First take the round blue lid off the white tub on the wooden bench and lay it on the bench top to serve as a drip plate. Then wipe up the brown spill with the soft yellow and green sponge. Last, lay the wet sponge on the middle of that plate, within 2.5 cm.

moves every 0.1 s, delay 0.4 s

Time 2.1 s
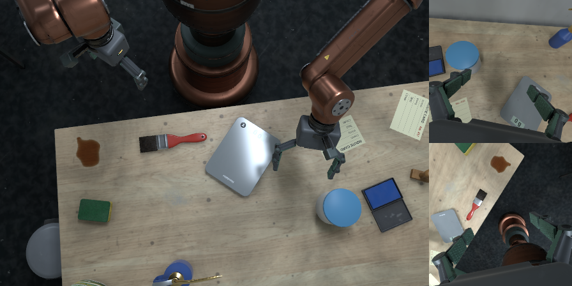C579 R440715340496600495417500556138e392661413 L564749278494581442401501512138e613659385

R504501497 L542532499480485499500
R503501497499499500500 L540528502482487498500
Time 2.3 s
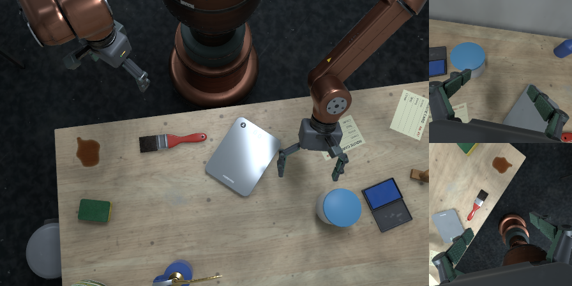C579 R441715339496600495416500555138e393661413 L568754276498575434400500504138e616664385

R502501497 L535523504484489498500
L526516504488492498500
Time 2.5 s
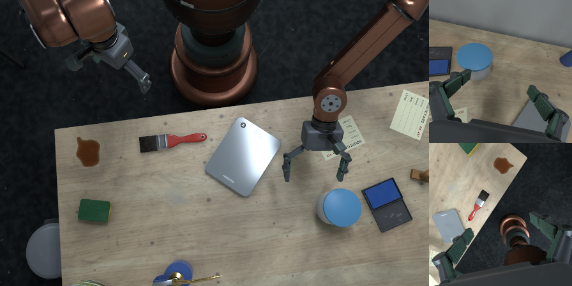C579 R442716339496600494416500555138e393661412 L573758275502570428400500498138e617667385

R501500499 L518510503492495499500
L510506502
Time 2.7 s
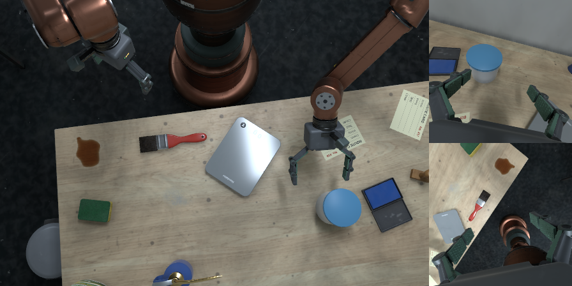C579 R443716338495600493416500554138e394661412 L581764275510560420401500487138e620673382

hold
L502501501499499500500
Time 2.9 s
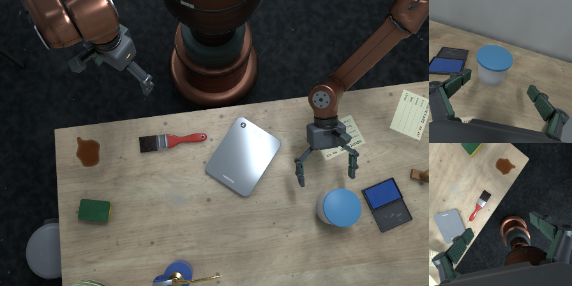C579 R443716338495600493416500554138e394661412 L585767275515554417401500483138e620675381

hold
hold
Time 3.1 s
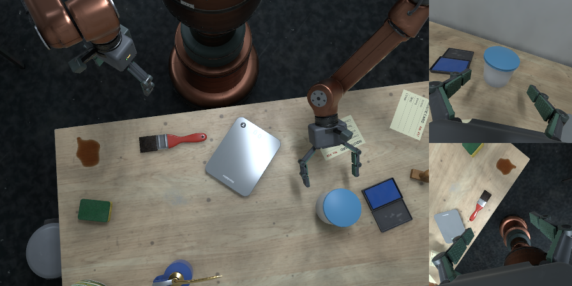C579 R443716337495600492416500554138e395661411 L589769275518549415402500479138e620676379

hold
L501501496
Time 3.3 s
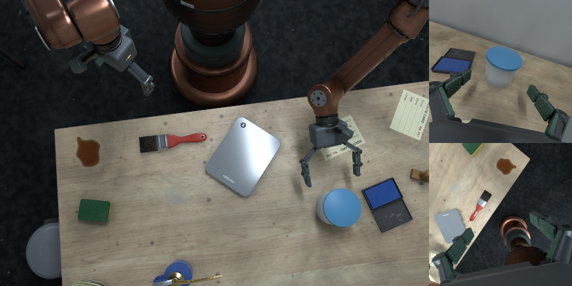C579 R443716337495600492416500554138e395661411 L590770276519548414402500479138e620676379

L502504491
L503510482
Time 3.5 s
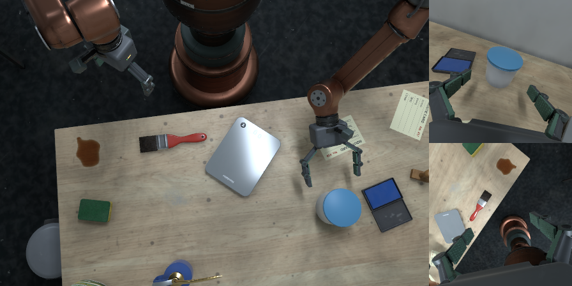C579 R443716337495600492416500554138e395661411 L590770276519548414402500478138e620676378

L504515473
L506519466
